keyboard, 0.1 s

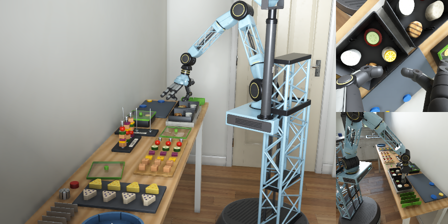R 78 716 2827, -20 97 -14, -79 -25 -56, 42, tips 0 -34 158, 30 122 159, 0 32 160, -30 125 157. Base. Camera 1688, 0 27 96, 100 0 0

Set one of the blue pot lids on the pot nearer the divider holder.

> a11 f1 w23 e7 l1
